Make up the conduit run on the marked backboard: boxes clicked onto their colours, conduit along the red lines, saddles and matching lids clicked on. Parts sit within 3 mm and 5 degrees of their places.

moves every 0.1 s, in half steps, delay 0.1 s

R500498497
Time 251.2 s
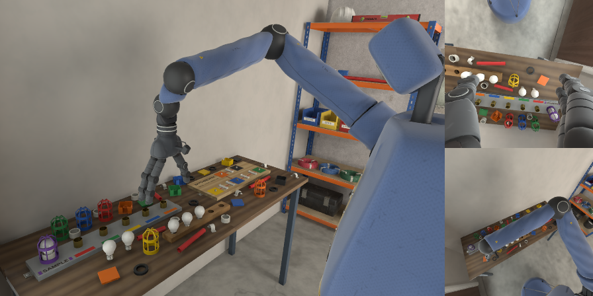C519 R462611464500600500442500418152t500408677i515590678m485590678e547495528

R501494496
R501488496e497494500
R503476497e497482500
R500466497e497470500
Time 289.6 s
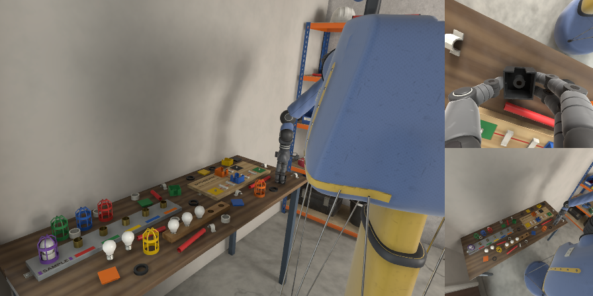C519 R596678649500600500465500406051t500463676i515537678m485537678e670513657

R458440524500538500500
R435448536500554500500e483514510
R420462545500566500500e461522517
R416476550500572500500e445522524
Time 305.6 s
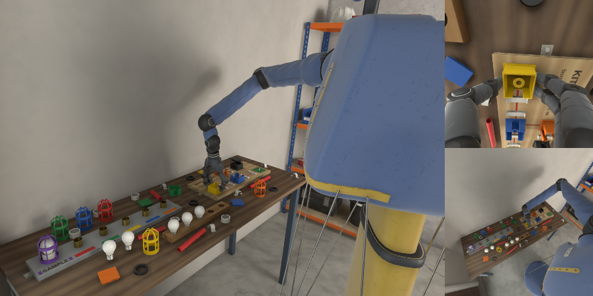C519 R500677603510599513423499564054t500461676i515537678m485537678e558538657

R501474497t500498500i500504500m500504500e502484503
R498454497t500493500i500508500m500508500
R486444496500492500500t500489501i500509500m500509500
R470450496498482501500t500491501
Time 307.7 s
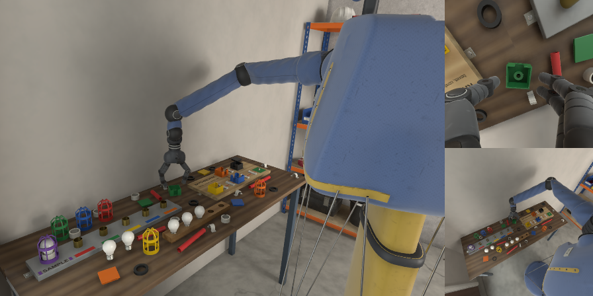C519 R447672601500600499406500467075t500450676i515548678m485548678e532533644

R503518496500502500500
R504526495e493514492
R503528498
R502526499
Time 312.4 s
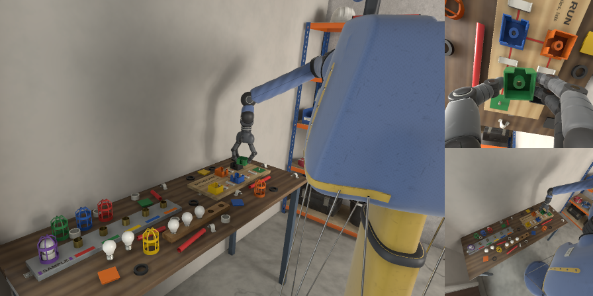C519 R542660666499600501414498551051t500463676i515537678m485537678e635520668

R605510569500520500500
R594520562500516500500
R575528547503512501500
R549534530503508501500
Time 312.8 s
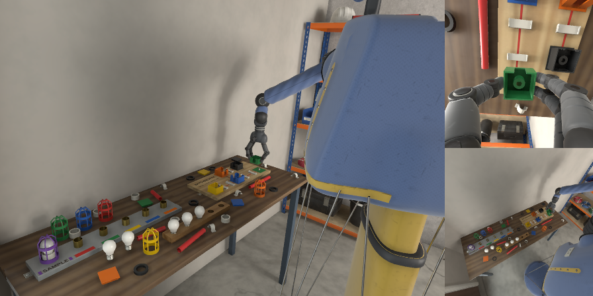C519 R563664680499600501422499563051t500463676i515537678m485537678e652517664

R524534514502506499500
R508528502
R501522497
R503514496
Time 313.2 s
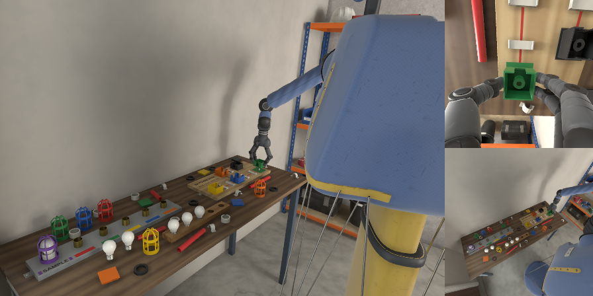C519 R568671683499600502424498565051t500463676i515537678m485537678e653516664

R503504498
hold
hold
hold
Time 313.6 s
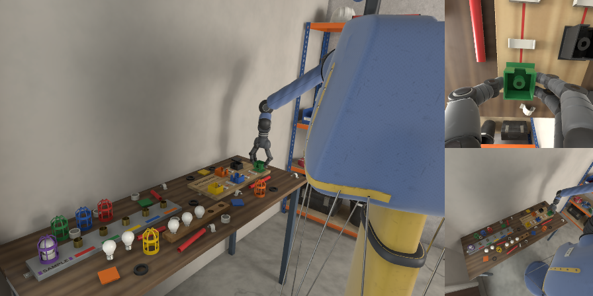C519 R568673683499600502424498565051t500463676i515537678m485537678e652517664

hold
R499496498
R498496497
R498496497
hold
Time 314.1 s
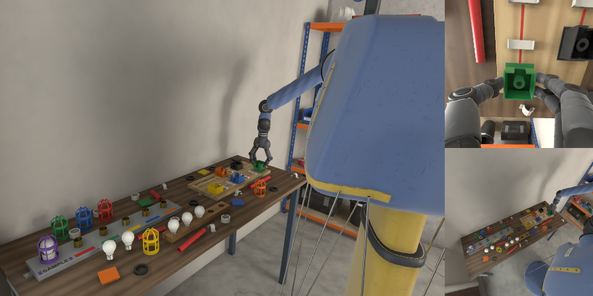C519 R568672683499600502424498565051t500463676i515537678m485537678e652517664

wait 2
R501500497498498501500
R499504498
R499504498
R501504497
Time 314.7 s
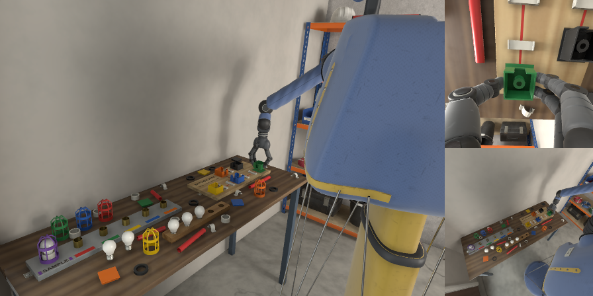C519 R567673683499600501424499565051t500463676i515537678m485537678e651517664

R503506496
R503508498
R502510499
R501510497
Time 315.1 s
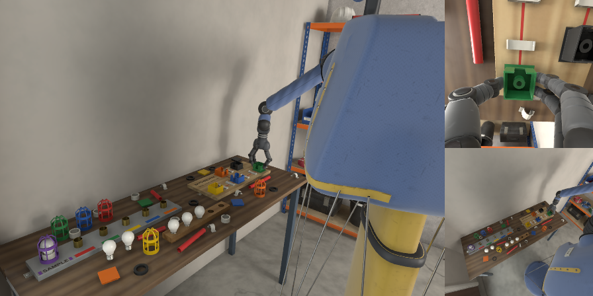C519 R567675683499600501424499565051t500463676i515537678m485537678e650517665

R501512497
R501512497
R501514497
R501520497
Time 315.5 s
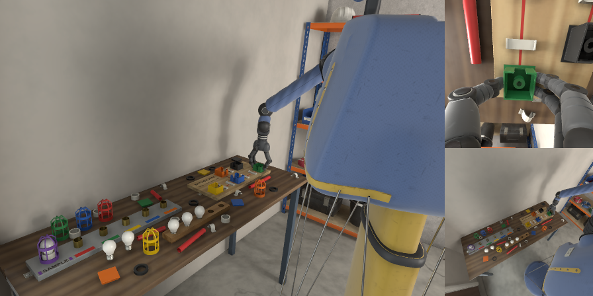C519 R567677683499600501424499565051t500463676i515537677m485537677e648518665

R501522497
R501526497t500533489i500474493m500474493
Rt500534488i500473493m500473493
hold
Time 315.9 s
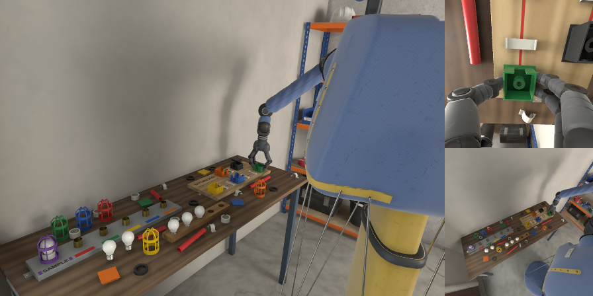C519 R568678684499600501424498565051t500463675i515537677m485537677e647518666

R500516496
R500506496
R500498496
R500492496
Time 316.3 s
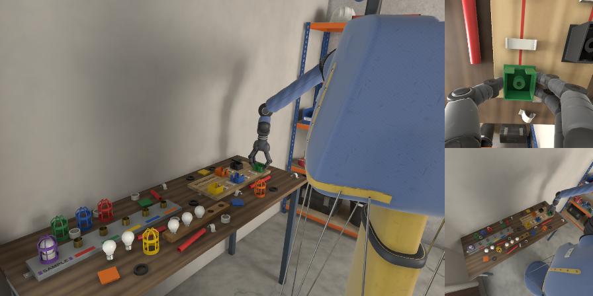C519 R568678684499600501424498565051t500463675i515537677m485537677e648518665

R500490496
hold
hold
R500492496t500518495i500486497m500486497
R498494497t500499500i500499500m500499500
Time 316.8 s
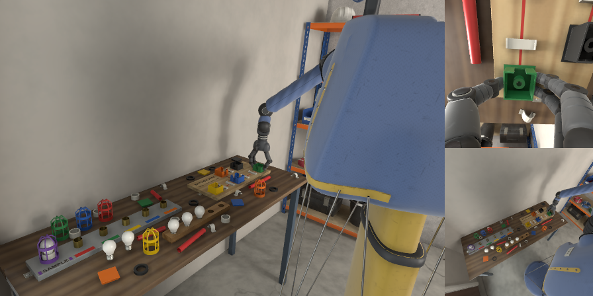C519 R568677683499600501424498565051t500463675i515537677m485537677e649518665

Rt500498500i500501500m500501500
R500492496t500498500i500503500m500503500
R501486497t500498500i500504500m500504500
R501480497t500494500i500506500m500506500
R501472497t500494500
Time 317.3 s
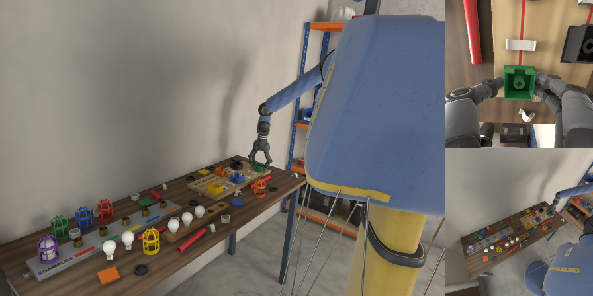C519 R567676683499600501424498565058t500460676i515540678m485540678e649517665

R501466497t500495501
R502464499
R503466498
R501478497
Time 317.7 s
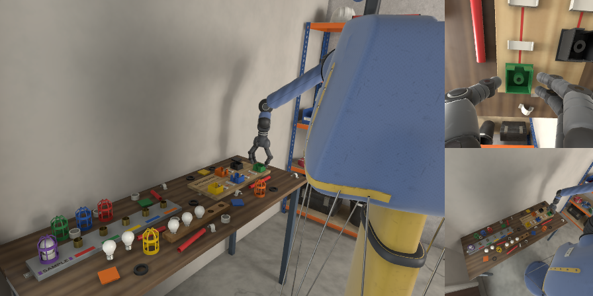C519 R567670683499600501424498565069t500454676i515545678m485545678e652516664

R501490497
hold
Re504512500
hold
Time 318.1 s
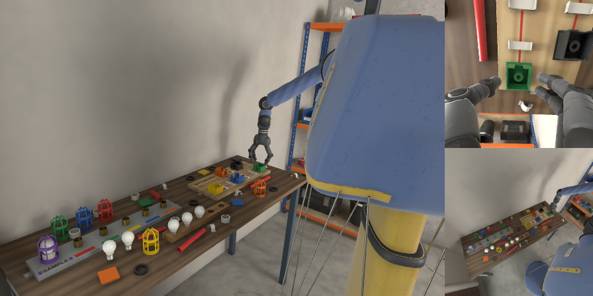C519 R567668683499600501424498565069t500453676i515545678m485545678e654515664

hold
R501488490500488500500t500504500i500496500m500496500
R502482483500474500500t500512500i500488500m500488500
R501480469500454500500t500512500
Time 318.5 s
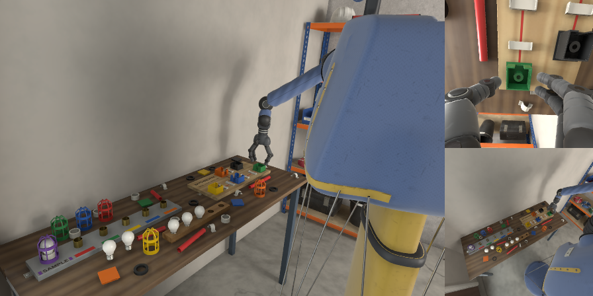C519 R567667683499600501422498562068t500454677i515544678m485544678e654516663

R501484461500438500500t500512500i500488500m500488500
R501488456500430500500t500511500i500489500m500489500
R502492458499430498500t500508498i500495499m500494499
R501494461499428498500t500502500i500498500m500498500
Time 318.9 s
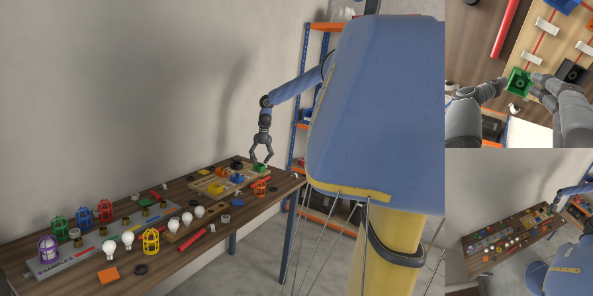C519 R567664676498600501404498526039t500469677i515530678m485530678e656514663

R498494464499428498500t500504499i500497500m500497500
R500496463500428500500t500515495i500488497m500489497
R499494466500428500500t500501500i500499500m500499500
R502496467500428500500t500509497i500492498m500492498
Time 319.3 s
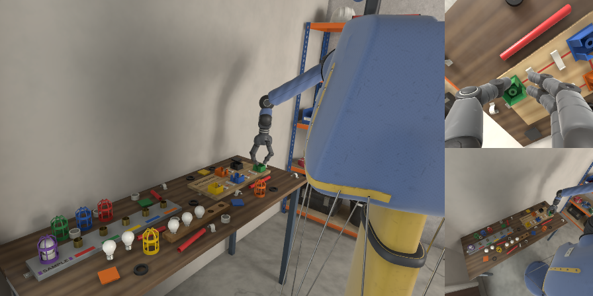C519 R567664669499600500403499475025t500477675i515524677m485524677e656513663

R502496467499428498500t500493503i500504502m500504502
R501498465499428498500
R500498468500428500500t500493503
R500498468500428500500
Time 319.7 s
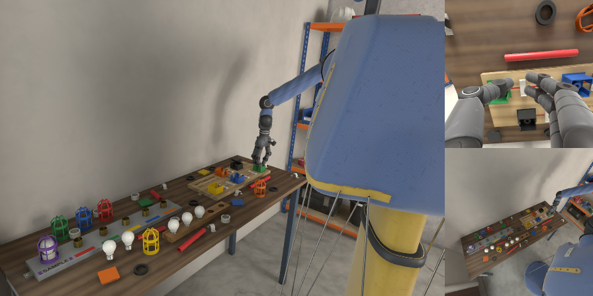C519 R567664662500600499429499429024t500477675i515523677m485523677e655513663

R502498467500428500500
R500498468500428500500
R500500468500428500500
R501502465500428500500
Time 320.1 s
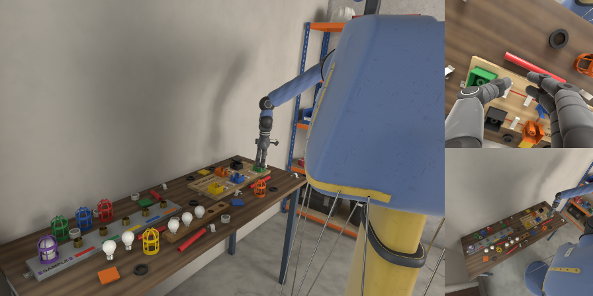C519 R567664656500600499474499403028t500474677i515525678m485525678e654512664

R500504463500428500500
R502506462499428498500
R500508463500428500500
R500516463500428500500
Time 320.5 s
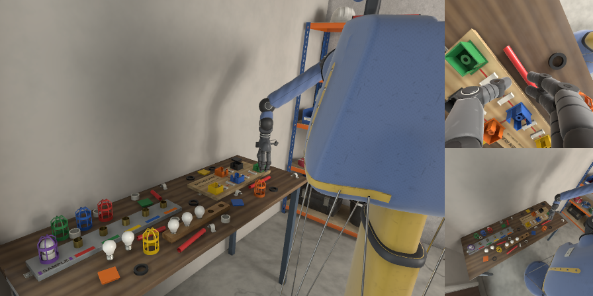C519 R566665649501600499526499404028t500474677i515525678m485525678e651513664

R503524464500430500500
R500530472500442500500
R502532483500458500500
R501528493500478500500
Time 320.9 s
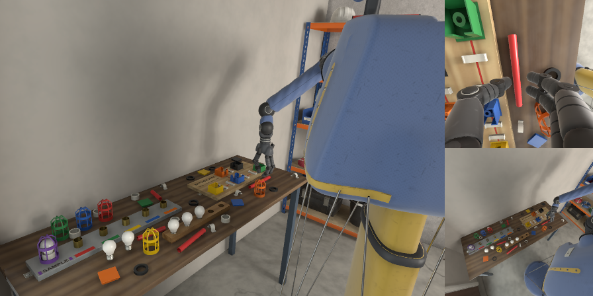C519 R566670642501600500568499427028t500474677i515525678m485525678e647515666

R503520496500492500500
R501508497
hold
hold
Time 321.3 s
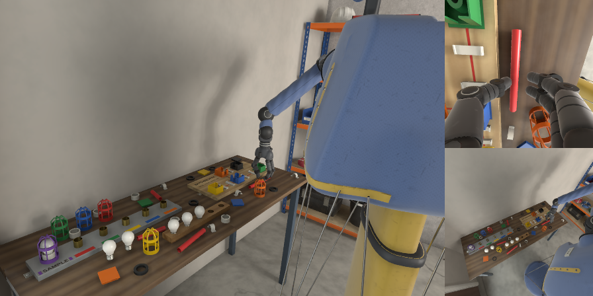C519 R566675642501600500576499435028t500474677i515525678m485525678e644517666

R501510502501500502500
R501522506
R503530505501500502500
R503530501
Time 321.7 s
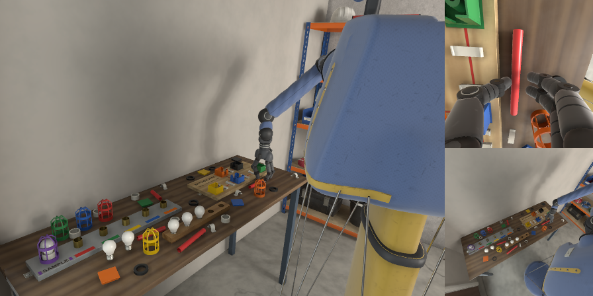C519 R566679643500600500576500435028t500474677i515525678m485525678e643518667

R503526498
R501516497501500502500
R501506497
R503502496
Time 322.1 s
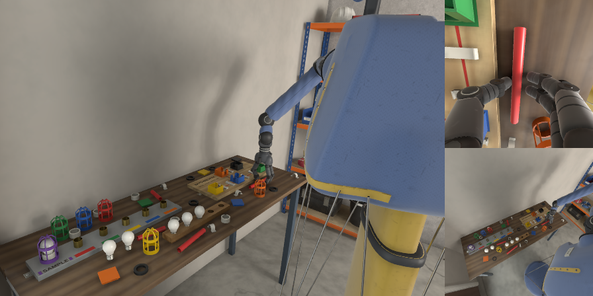C519 R566684643500600500576500435028t500474677i515525678m485525678e641520667

hold
hold
R499500498t500508500i500492500m500493500
R498498501t500502499i500499500m500499500
R497498502t500506498i500496499m500496499
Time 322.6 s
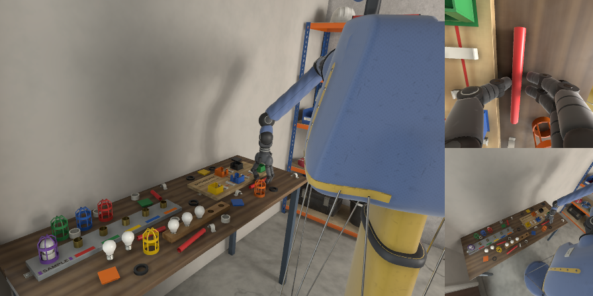C519 R566683643499600500576501435027t500475677i515524678m485524678e641520667

Rt500508497i500494498m500494498
R499498498t500509498
hold
R501496497m500496499
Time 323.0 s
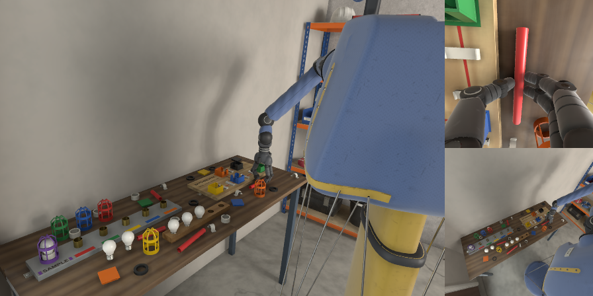C519 R566684644500600500576500435016t500481675i515519677m485519677e640520667

Ri500495499m500495499
Rt500506498
hold
hold
hold
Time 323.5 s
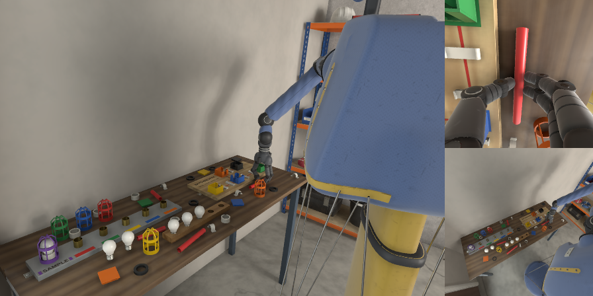C519 R566684643500600500576501435015t500481676i515519677m485519677e640520667

hold
R503498498
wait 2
R501498497
hold
R501494497
R501484497
R501470497
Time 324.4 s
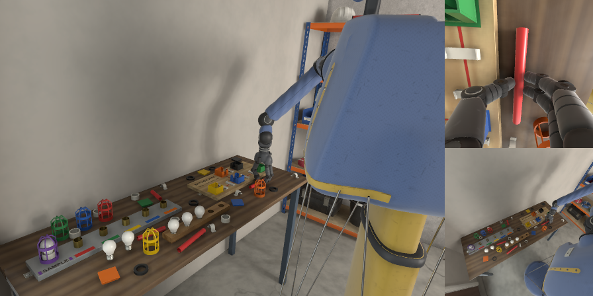C519 R566683644500600500576501435015t500481676i515519677m485519677e640520667

R502456499
R497442504
R490428510
R480426521
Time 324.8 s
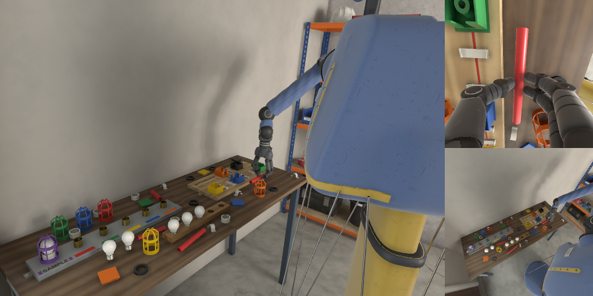C519 R565673644499600500576501435015t500481676i515519677m485519677e645516666

R469438536
R458460549
R451480560
R453496559
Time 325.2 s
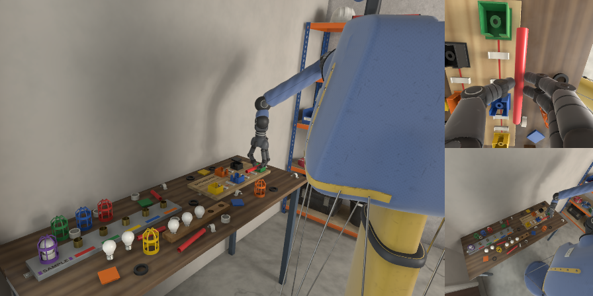C519 R558663653499600500576501435015t500481676i515519677m485519677e647514665

R461504549500500500500
R475512533
R486518515
R496520505
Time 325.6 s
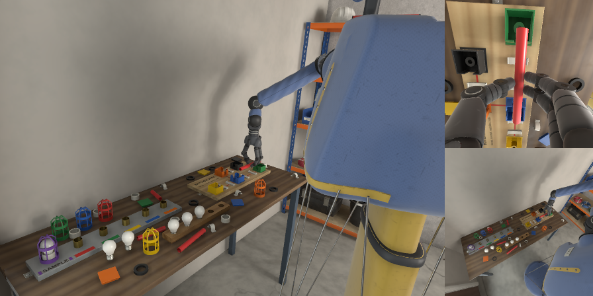C519 R551665663500600500576500435015t500481676i515519677m485519677e642517667

R500520500
R503514498
R503506496
hold
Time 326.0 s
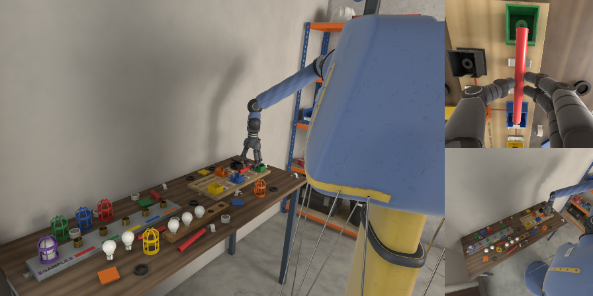C519 R551669663500600500576500435015t500481676i515519677m485519677e639519667

R501496497
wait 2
R498500497
R496504493500498500500
R497510495
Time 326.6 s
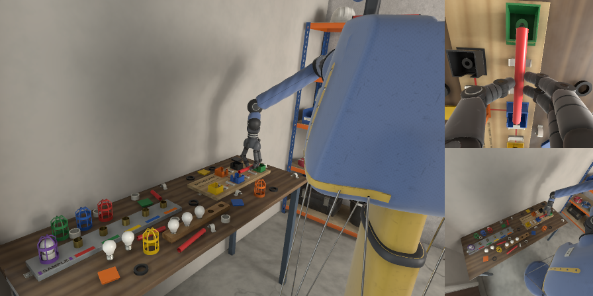C519 R550670663499600500576500435015t500481676i515519677m485519677e639519667

R501514497
R503516496
R503516496
R501516497
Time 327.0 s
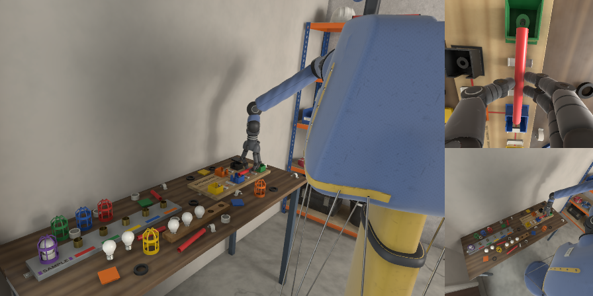C519 R550673663500600500576500435015t500481676i515519677m485519677e637520668

R501514497
R501510497
R502506499
R502502499
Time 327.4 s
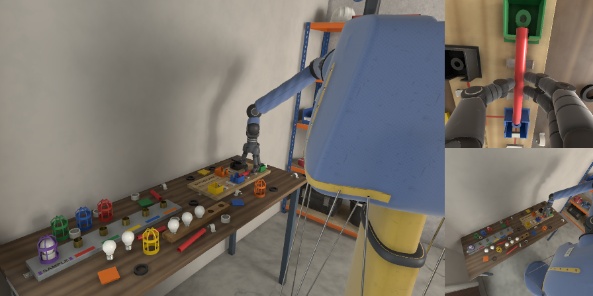C519 R550677663500600500576500435015t500481676i515519677m485519677e635522668

R501500497
hold
hold
Rt500507497m500496499
hold
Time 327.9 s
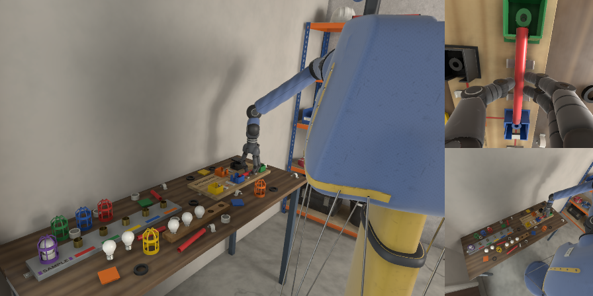C519 R550677663500600500576500435015t500481676i515519677m485519677e635522668

Rt500505498i500496499m500497499
Rt500502500i500499500m500499500
R503498496t500499500i500501500m500501500
R503496496t500498500i500502500m500502500
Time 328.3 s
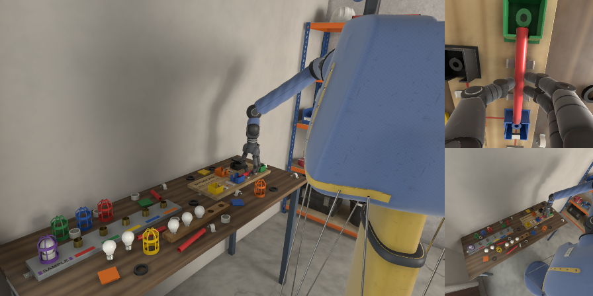C519 R550677663500600500576500435015t500481676i515519678m485519677e635522668

R502490499t500496500i500503500m500503500
R502472499i500503500m500503500
R499450494t500496500i500503500
R492432482t500497500m500502500
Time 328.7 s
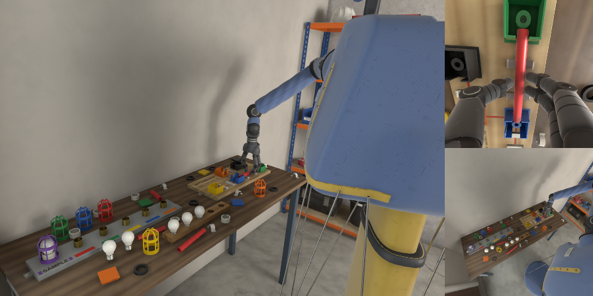C519 R550675663500600500576500435022t500477676i515522678m485522678e636521668

R483424466i500502500
R469430441
R457444419499498498500m500501500
R445462398
